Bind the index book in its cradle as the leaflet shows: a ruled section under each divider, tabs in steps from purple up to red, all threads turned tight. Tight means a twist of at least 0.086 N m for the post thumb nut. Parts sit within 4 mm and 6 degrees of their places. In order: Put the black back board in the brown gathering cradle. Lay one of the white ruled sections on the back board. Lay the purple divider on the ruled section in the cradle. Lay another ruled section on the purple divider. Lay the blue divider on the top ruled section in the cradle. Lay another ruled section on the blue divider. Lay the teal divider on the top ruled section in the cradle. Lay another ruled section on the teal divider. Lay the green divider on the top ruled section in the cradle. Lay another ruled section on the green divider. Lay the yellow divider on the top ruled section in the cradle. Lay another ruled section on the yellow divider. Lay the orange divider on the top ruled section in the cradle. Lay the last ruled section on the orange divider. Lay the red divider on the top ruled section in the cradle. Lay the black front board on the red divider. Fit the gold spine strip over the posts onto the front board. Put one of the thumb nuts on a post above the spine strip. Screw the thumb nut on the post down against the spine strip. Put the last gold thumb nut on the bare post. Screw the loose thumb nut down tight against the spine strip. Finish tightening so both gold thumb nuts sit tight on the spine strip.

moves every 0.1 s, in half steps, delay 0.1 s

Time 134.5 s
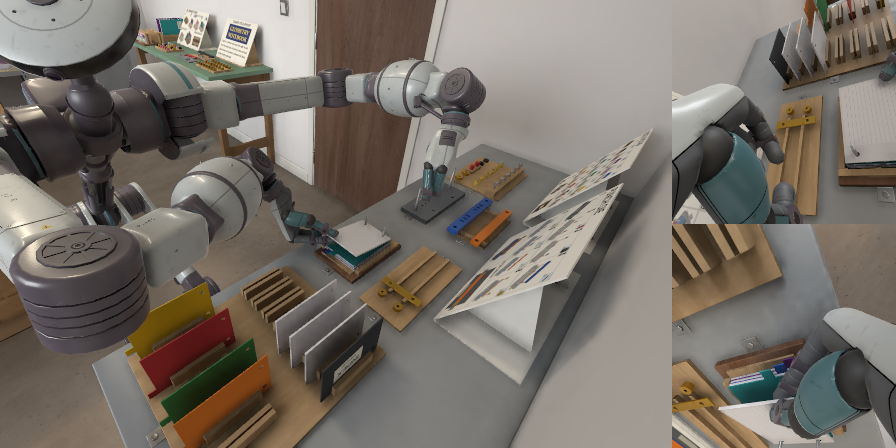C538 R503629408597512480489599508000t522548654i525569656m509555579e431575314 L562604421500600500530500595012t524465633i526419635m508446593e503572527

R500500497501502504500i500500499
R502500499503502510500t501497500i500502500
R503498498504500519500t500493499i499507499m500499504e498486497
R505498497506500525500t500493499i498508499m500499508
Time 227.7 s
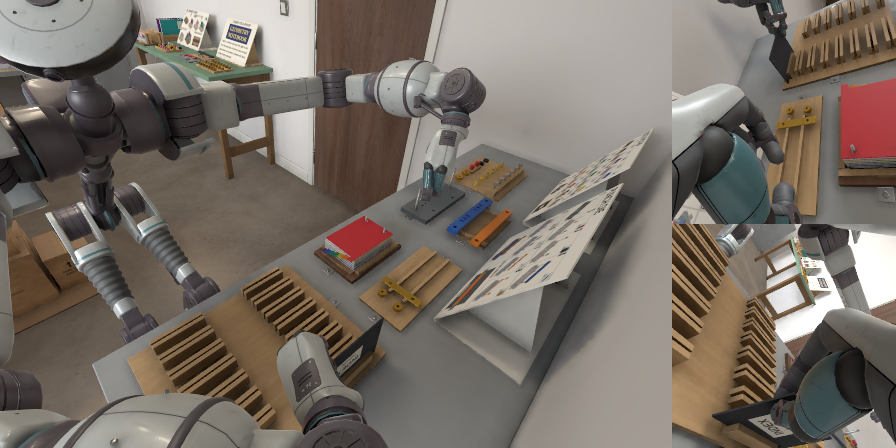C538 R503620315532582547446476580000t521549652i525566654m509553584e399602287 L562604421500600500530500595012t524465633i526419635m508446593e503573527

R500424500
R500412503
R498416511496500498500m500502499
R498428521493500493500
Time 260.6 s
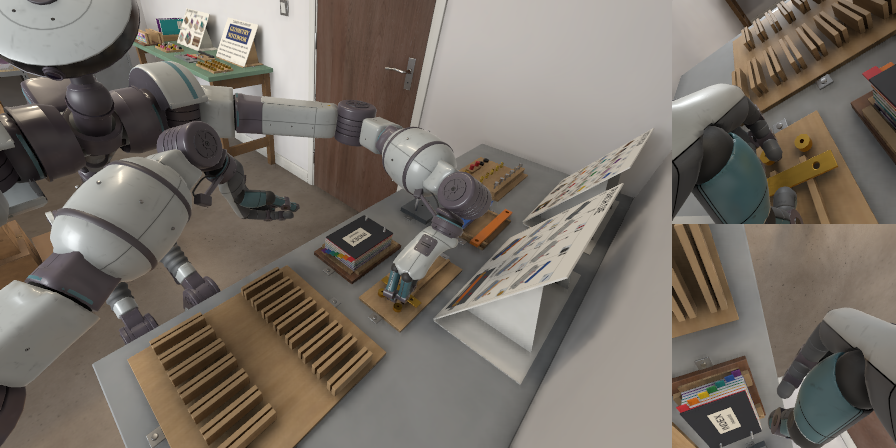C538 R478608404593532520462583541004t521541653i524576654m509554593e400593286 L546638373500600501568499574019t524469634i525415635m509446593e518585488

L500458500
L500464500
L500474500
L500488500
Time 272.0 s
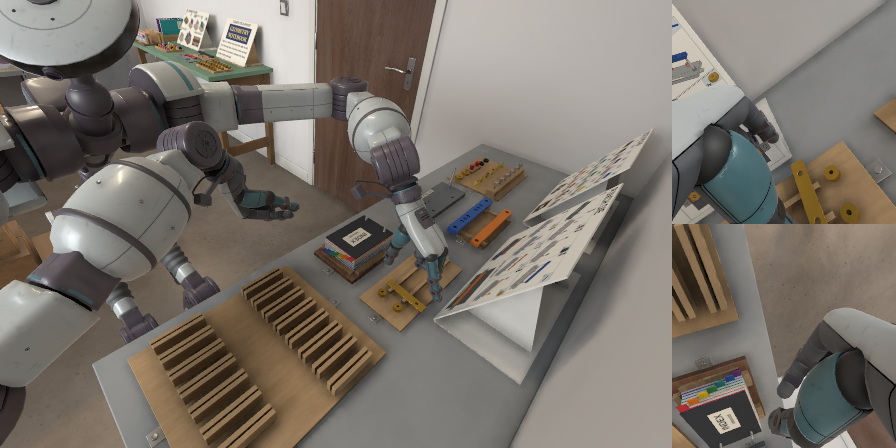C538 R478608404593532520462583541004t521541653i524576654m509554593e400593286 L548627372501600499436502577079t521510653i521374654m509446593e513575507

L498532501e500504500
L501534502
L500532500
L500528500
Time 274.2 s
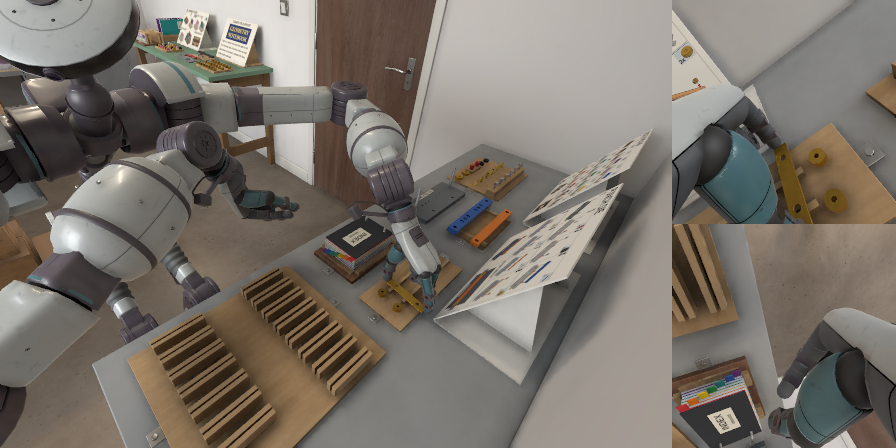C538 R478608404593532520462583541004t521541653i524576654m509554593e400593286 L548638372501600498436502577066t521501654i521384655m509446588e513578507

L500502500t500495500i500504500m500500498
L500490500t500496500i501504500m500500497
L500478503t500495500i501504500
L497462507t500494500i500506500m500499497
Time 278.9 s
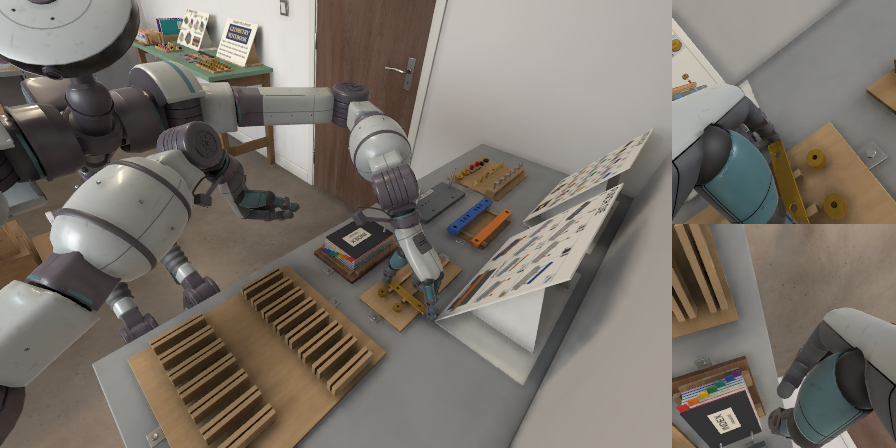C538 R478608404593532520462583541004t521541653i524576654m509554593e399593286 L549640371499600501436499577079t522510653i522375654m509445593e514578504

Lt500494501i500508501
hold
Lt499496500i499505500
Lt499499500i499501500m500500499
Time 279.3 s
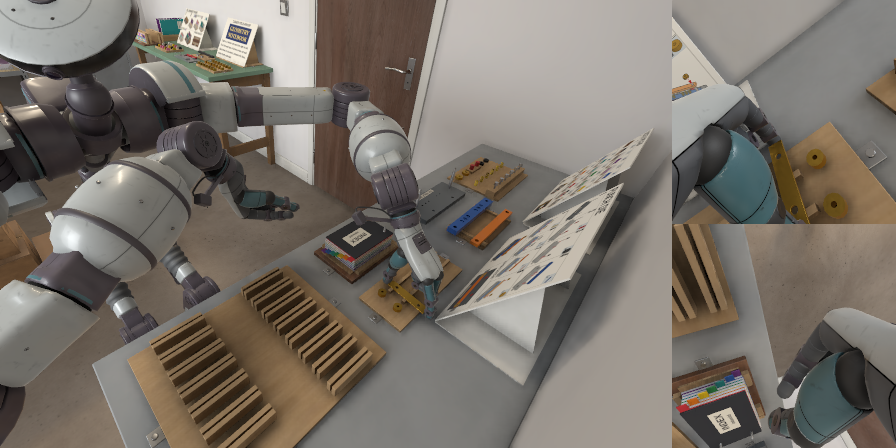C538 R478608404593532520462583541004t521541653i524576654m509554593e399593286 L549640371499600501436499577071t522506654i522382655m509445593e514578504

Lt500495501i500504501m500500497
Lt500492502i500507502m500501496
Li501507501m500501496
Li500507501m500500496
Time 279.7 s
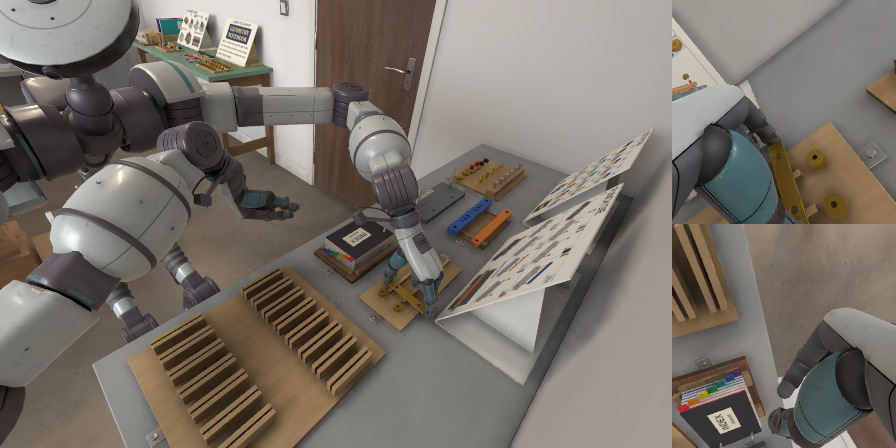C538 R478608404593532520462583541004t521541653i524576654m509554593e399593286 L549640371499600501436499577070t521505654i521383655m509446590e514578504

Lm500500496
Li500507501m500500496
Lm500500496
hold
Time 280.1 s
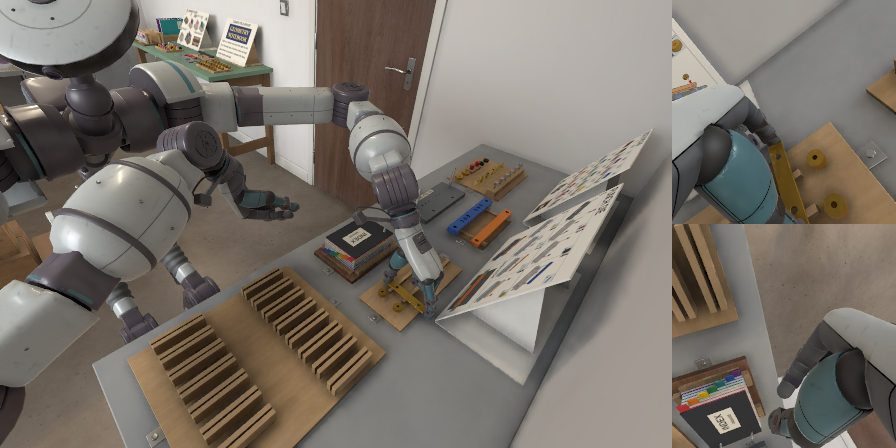C538 R478608404593532520462583541004t521541653i524576654m509554593e399593286 L549640371499600501436499577070t521505654i521383655m509446584e514578504

L500500500m500500496
L500496500
L500488500m500499497
L500480500
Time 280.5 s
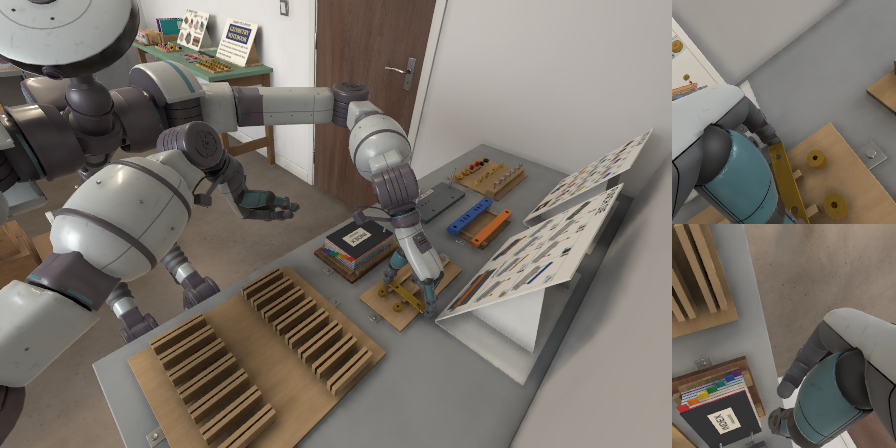C538 R478608404593532520462583541004t521541653i524576654m509554593e399593286 L549639371499600501436499577070t521505654i521383655m509446581e514578504

L500476500
L500478500
L500486500i501507501m500499499
L500494500
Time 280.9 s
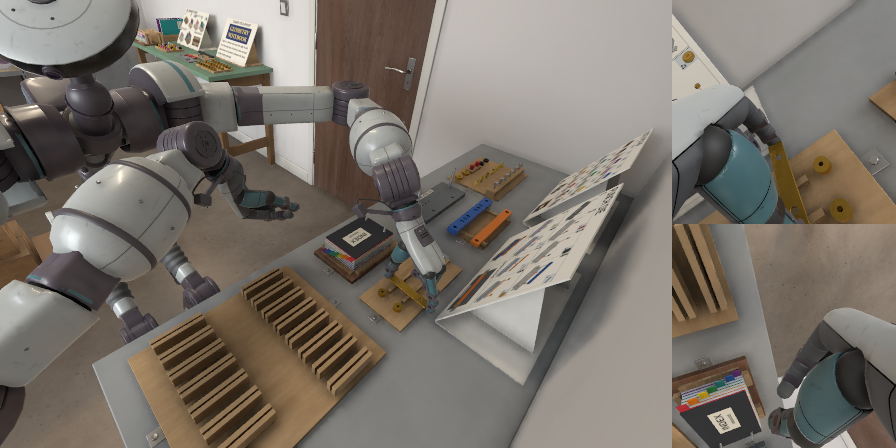C538 R478608404593532520462583541004t521541653i524576654m509554593e399593286 L548635371499600501436499577070t521505654i521383655m509445580e514577505

hold
hold
L500494503
L499486506
L496476515
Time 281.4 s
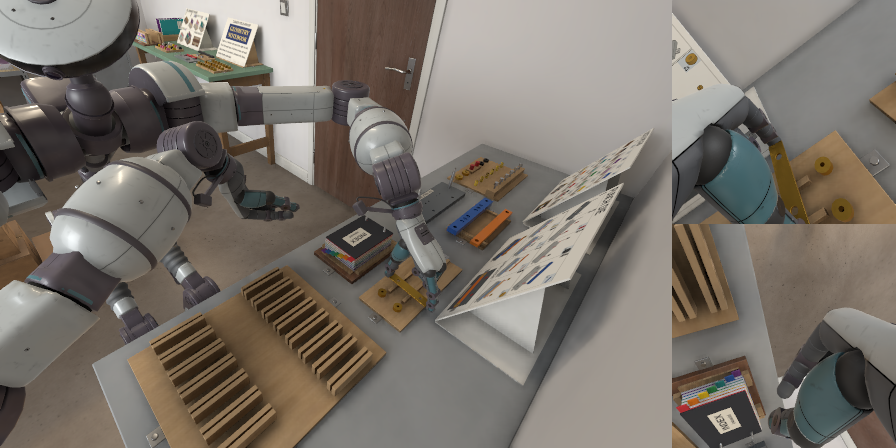C538 R478608404593532520462583541004t521541653i524576654m509554593e399593286 L548634371499600501436499577071t521505654i522384655m509444579e513577505

L492468523
L491462536501498502500
L486462546501496502500
L485462555e478484552
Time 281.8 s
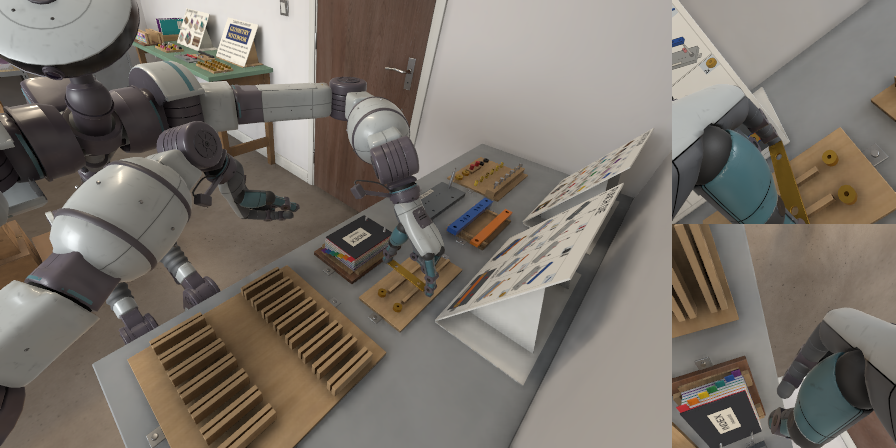C538 R478608404593532520462583541004t521541653i524576654m509554593e399593286 L546626379499600501435499576071t521505654i522384655m509444579e511575512

L482466562501498502500e475486555
L482474564501496502500e471492560
L481484567501496502500
L480494568501496502500
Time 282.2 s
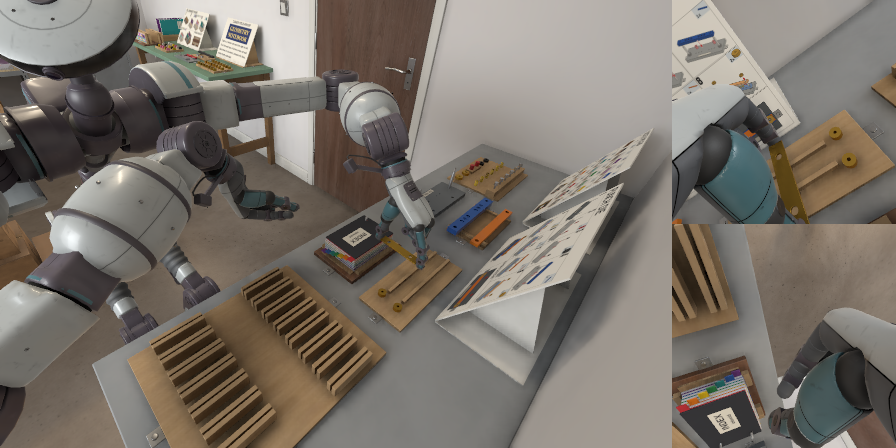C538 R478608404593532520462583541004t521541653i524576654m509554593e399593286 L542620393499600501433498574071t521505654i522384655m509444579e504573525

L481500570501496502500
L479502571501496502500
L479504571501496502500
L481504570501496502500
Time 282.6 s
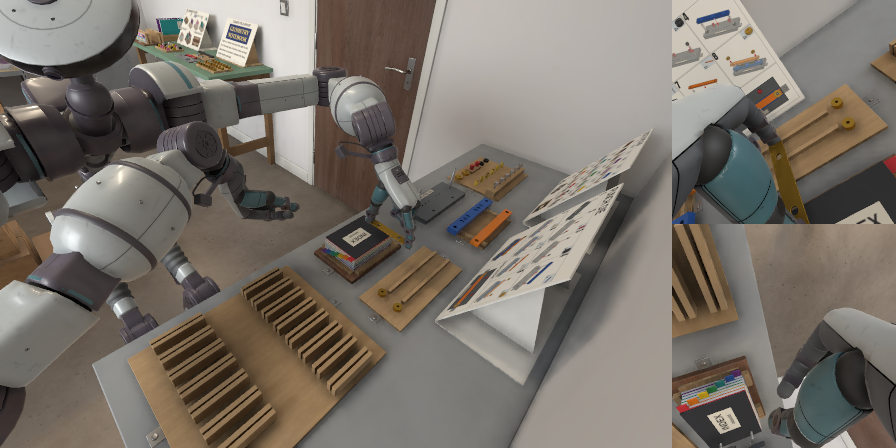C538 R478608404593532520462583541004t521541653i524576654m509554593e399593286 L538621408499600501431498572071t521505654i522384655m509444579e495574539

L482504564501496502500
L484508553
L489510540501498502500
L493510525
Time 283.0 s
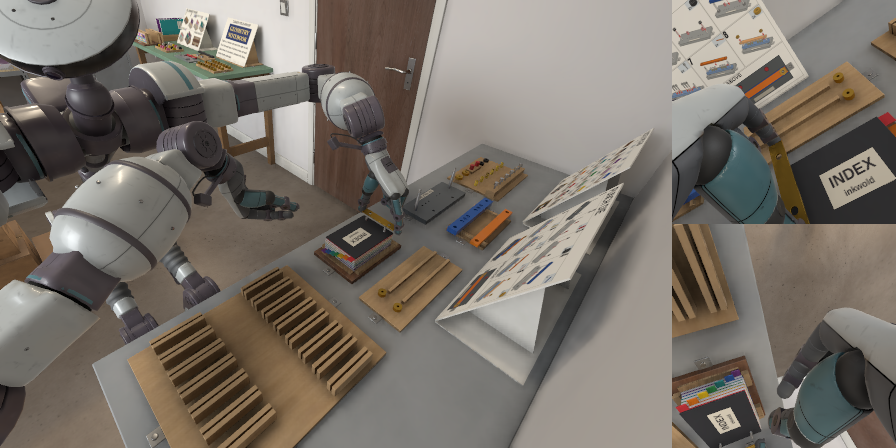C538 R478608404593532520462583541004t521541653i524576654m509554593e399593286 L534622420498600501429498570071t521505654i522384655m509444579e487575549

L498508514
hold
hold
hold
L500502500498500501500
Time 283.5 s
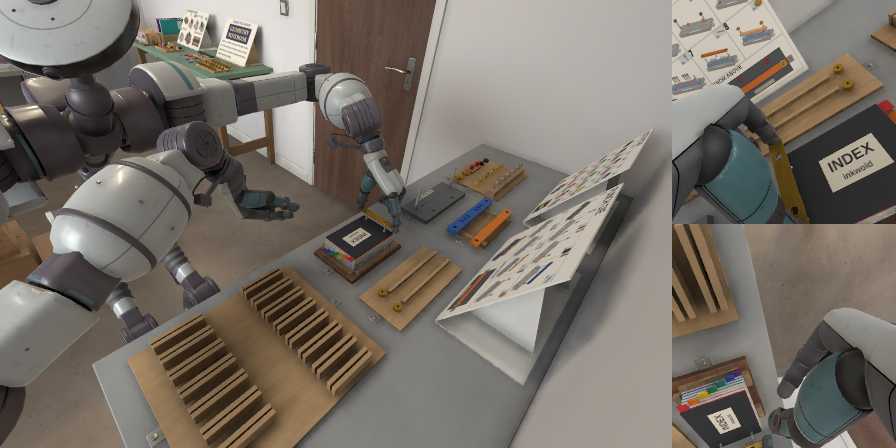C538 R478608404593532520462583541004t521541653i524576654m509554593e400593286 L534623422498600502429497570071t521505654i522384655m509444579e485575550

L500506503495500503500
L499510506493500505500
L500512507493500505500t501492501
L501512504495500503500
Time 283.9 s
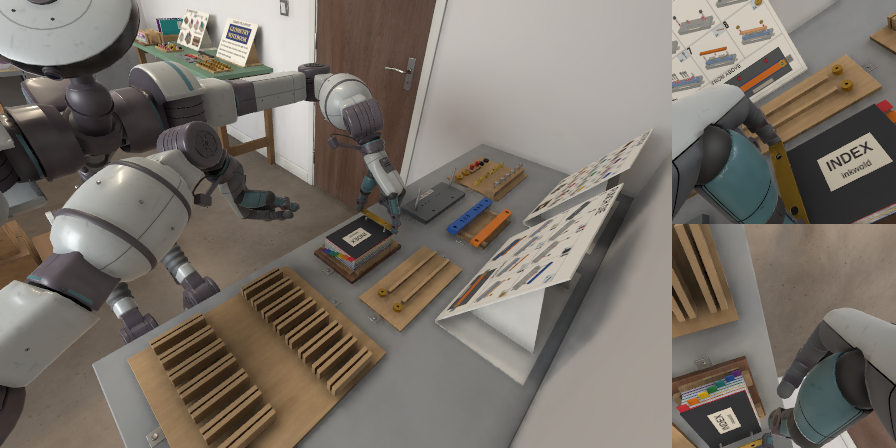C538 R478608404593532520462583541004t521541653i524576654m509554593e400593286 L534625422495600498429498570071t521505654i522384655m509444579e483575552

L500510500
L500510500
L500510500
L500512500
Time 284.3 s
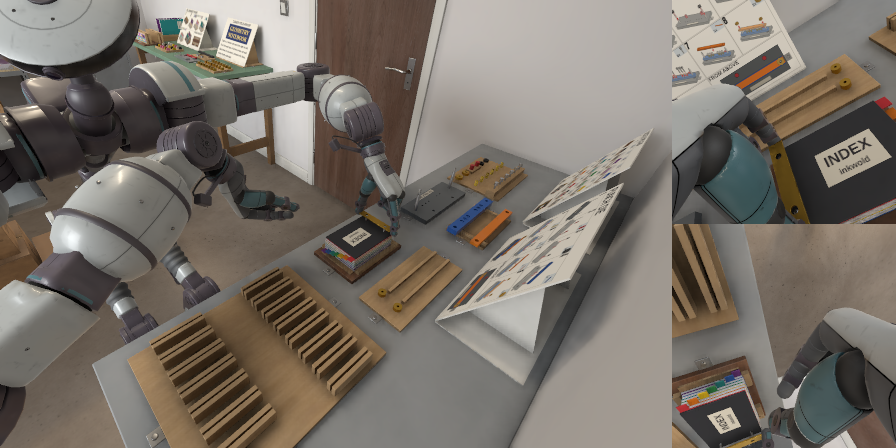C538 R478608404593532520462583541004t521541653i524576654m509554593e400593286 L534627422494600497429498570070t522504654i522383655m509444579e483576553

L500512500
L500510500
L500508500
hold
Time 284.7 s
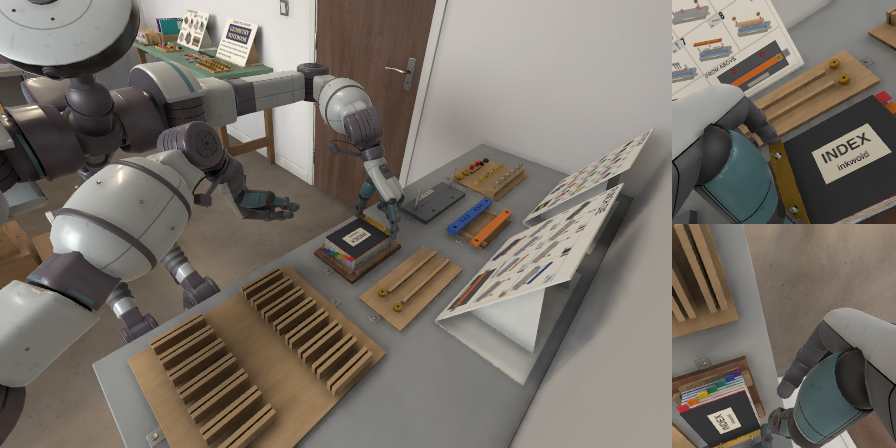C538 R478608404593532520462583541004t521541653i524576654m509554593e400593286 L534630422494600497429498570070t522504654i522383655m509444579e483576553

hold
hold
Lt500496501i500503501
Lt499500500i500501500
Lt500501500i500499500
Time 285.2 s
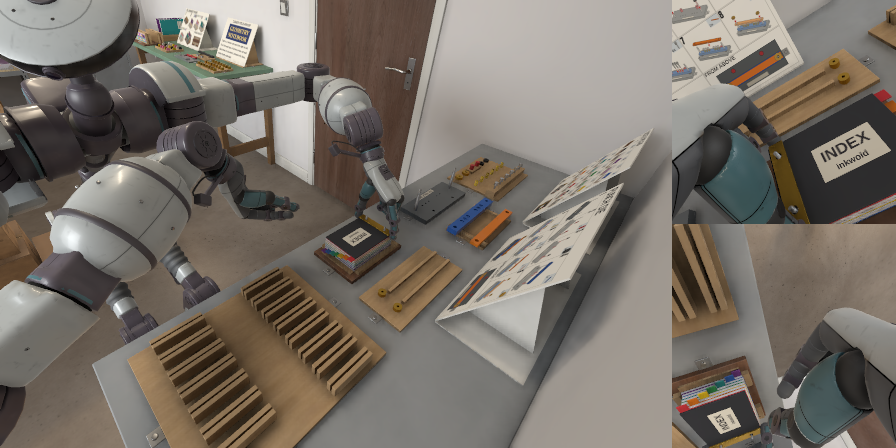C538 R478608404593532520462583541004t521541653i524576654m509554593e400593286 L534630422494600497429498570071t522505654i522383655m509444579e483576553

hold
Lt500501500i500499500
Lt500501500i500499500
Lt500503499i500497500
Lt500503500
Li500496500m500501506
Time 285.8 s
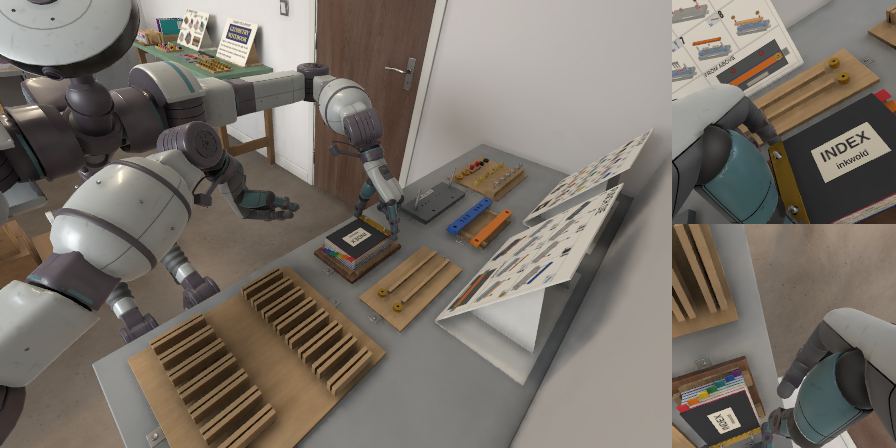C538 R478608404593532520462583541004t521541653i524576654m509554593e400593286 L534630422494600497429498570077t522508653i522378655m509444579e483576553

Li500497499m500502509
Li500497499m500502509
Lm500500507
Lm500500505
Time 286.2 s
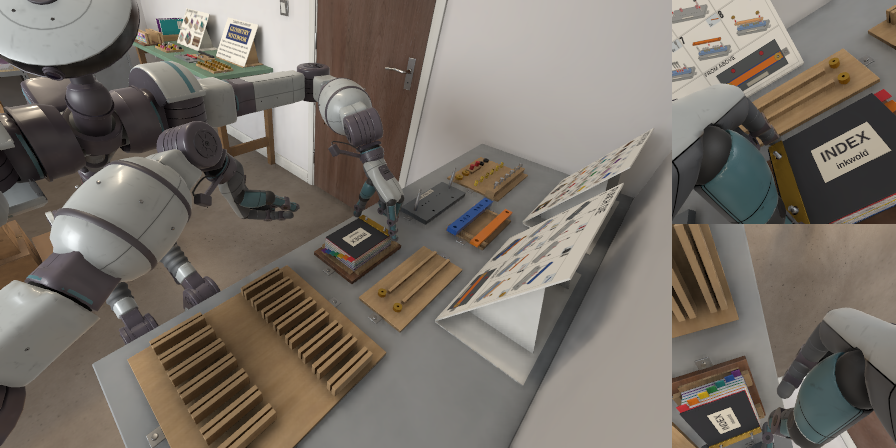C538 R478608404593532520462583541004t521541653i524576654m509554593e400593286 L534630422494600497429498570077t522510653i522379655m509446589e483576553

hold
L500494500m500500502
L500484500
L500472500
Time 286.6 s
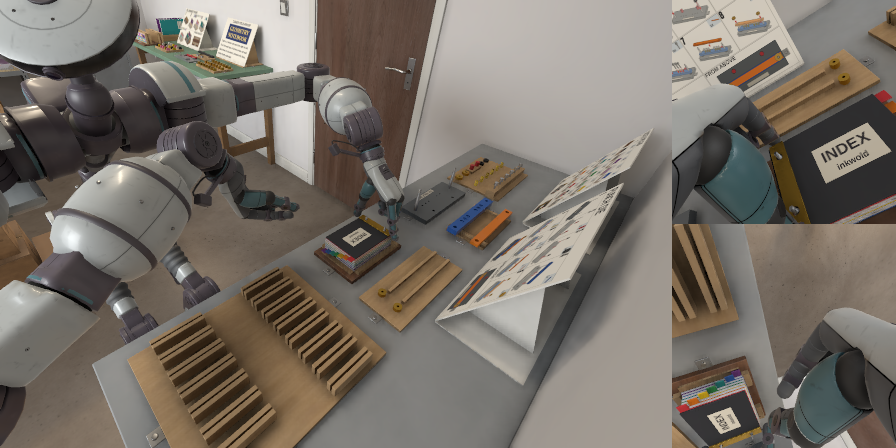C538 R478608404593532520462583541004t521541653i524576654m509554593e400593286 L534629422494600497429498570077t522510653i522378655m509446592e483576553

L499458498
L499456498
L500464500
L500478500
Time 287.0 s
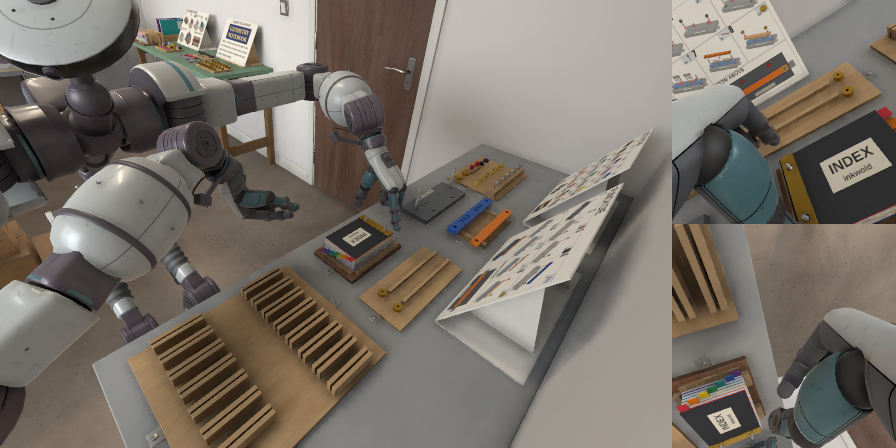C538 R478608404593532520462583541004t521541653i524576654m509554593e400593286 L533620422494600497429498570077t522510653i522378655m509446592e483575552

hold
hold
hold
Lm500500501
Lt500501500i503495499m499499514
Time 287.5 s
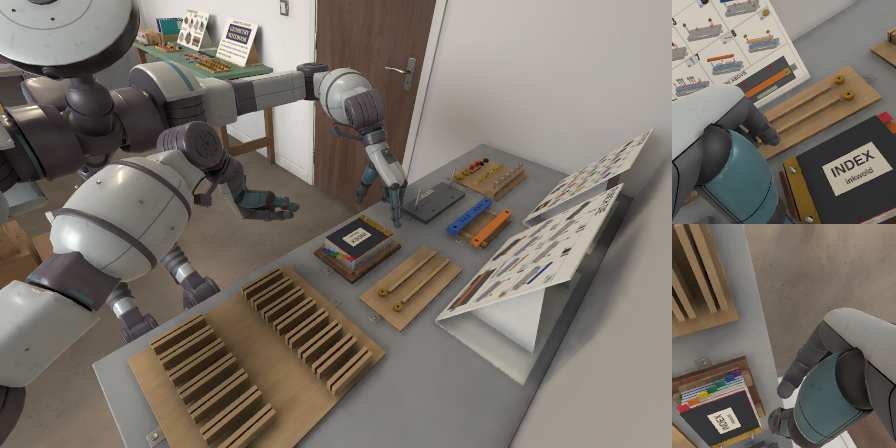C538 R478608404593532520462583541004t521541653i524576654m509554593e400593286 L534619422494600497429498570077t522510653i522378655m509446593e483575552

Lt500503499i508493498m498488538
Lt500504499i508493498m499454556
Li508495499m501428546
Li505495499m502437523
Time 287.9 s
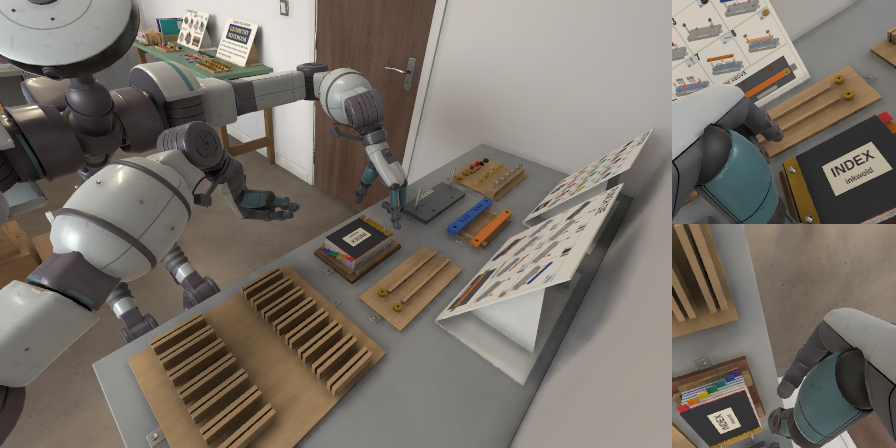C538 R478608404593532520462583541004t521541653i524576654m509554593e400593286 L534619422494600497429498570103t521513652i530375655m507406651e483575552

Lm502468503
Lm501488499
hold
L500500497t500497501i500505501m500504501
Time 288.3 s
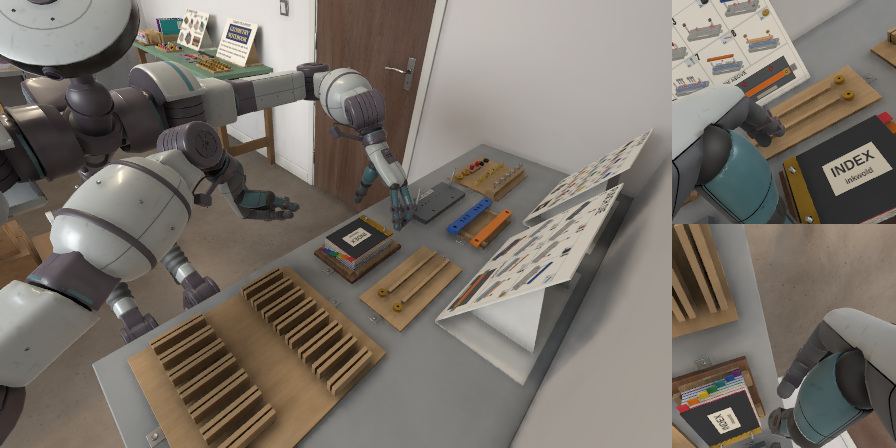C538 R478608404593532520462583541004t521541653i524576654m509554593e400593286 L534619422494600497429498570119t521514652i533371654m509371654e483575552

L500498490500502500500t500494501i500509501m500510500
L501498477t500490501i500511500m500512500
L500500466502504499500t500489501i501510500m500511500
L500500458500504497500t500489500i501510500m500510500
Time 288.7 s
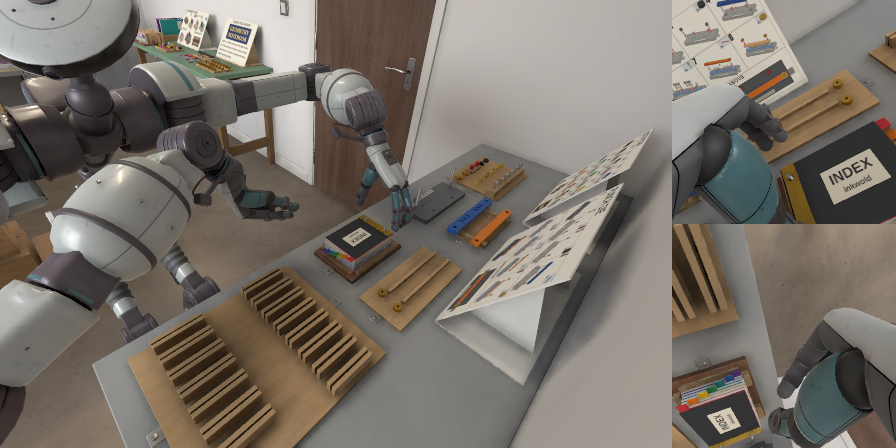C538 R478608404593532520462583541004t521541653i524576654m509554593e400593286 L534618418494600497430498572100t522504653i533383655m509383654e487575549

L501498453500504497500t500489500i500510500m500511500
L501498453500506497500t500489500i500511500m500511500e533492464
L501498453t500489500i500511500m500511500e532488463
L501496453500504497500t500489500i500511500m500511500
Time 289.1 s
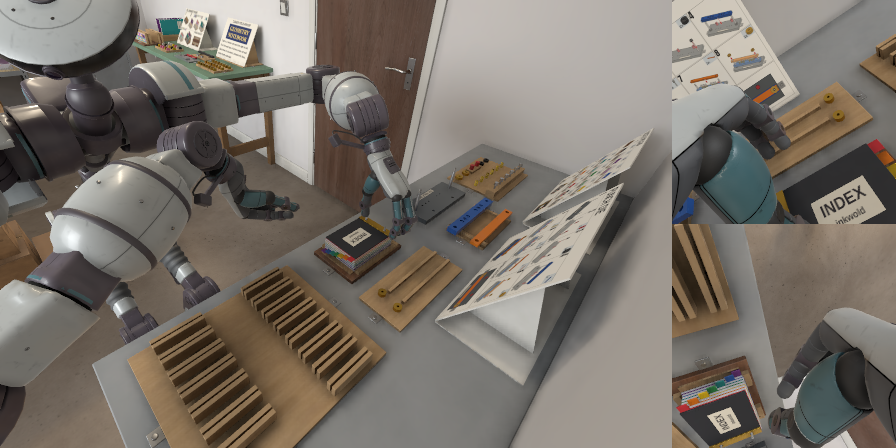C538 R478608404593532520462583541004t521541653i524576654m509554593e400593286 L534618408496600498433499574074t522491653i534396655m509396654e494573541

L500498451502506499500t500490500i500511500m500511500
L500500451500506500500t500490500i500511500m500511500
L501500453499504498500t500491500i500511500m500511500
L500502456500504497500t500491500i500507500m500510500
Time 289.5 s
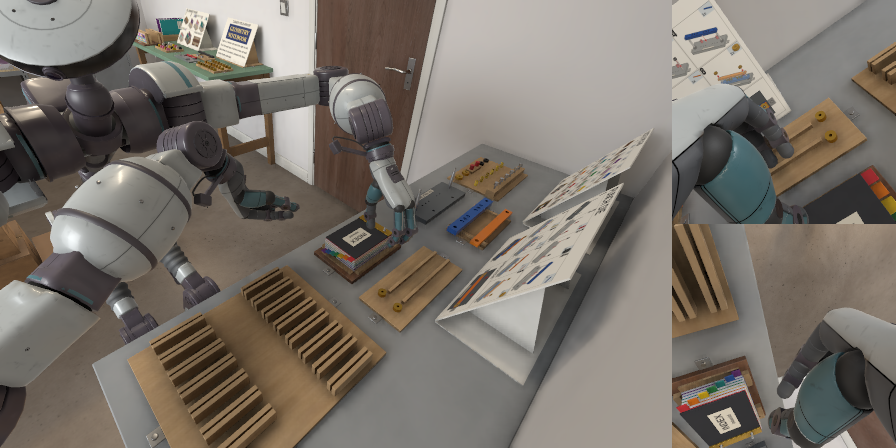C538 R478608404593532520462583541004t521541653i524576654m509554593e400593286 L534618398496600499435499576051t522480653i534408655m509408655e499573534

L498506460500506497500t500490500i500506500m500505500
L500512461t500500499i500502500m500501500
L500516466499502498500t500497499i500505499m500503499
L500520468500504497500t500499500i500502500m500502500
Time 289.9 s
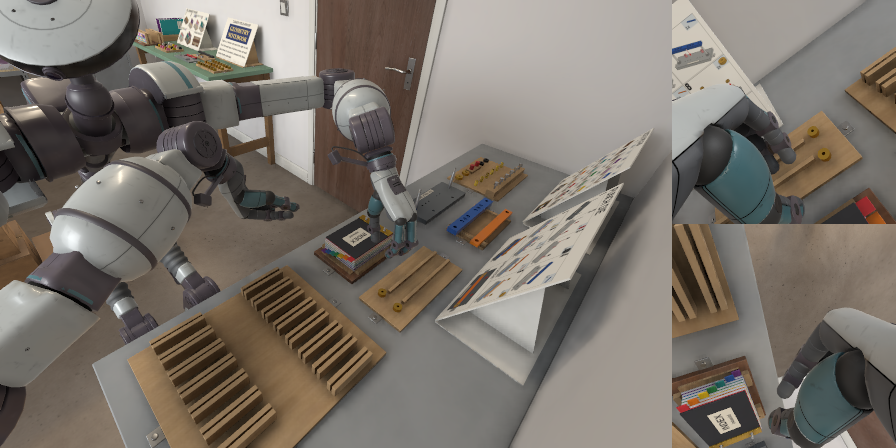C538 R478608404593532520462583541004t521541653i524576654m509554593e400593286 L534620389498600499438499578037t522473653i534416655m509415654e505573524

L501522470t500496500
L500524468500504500500t500496500
L500522468499504498500t500498500i500501500m500501500
L501522470t500495499i500503499m500503499
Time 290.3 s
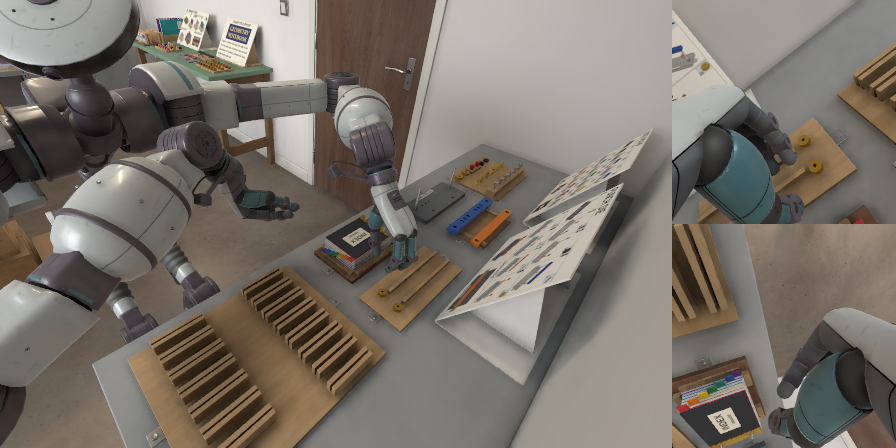C538 R478608404593532520462583541004t521541653i524576654m509554593e400593286 L534625382499600499440500580031t522469653i534417655m509417654e508574518

L501522470502502499500t500499500i500500499m500499500e513496474
L501522470502504499500i500499500m500499500e514498471
L500520468
L500518476499502498500
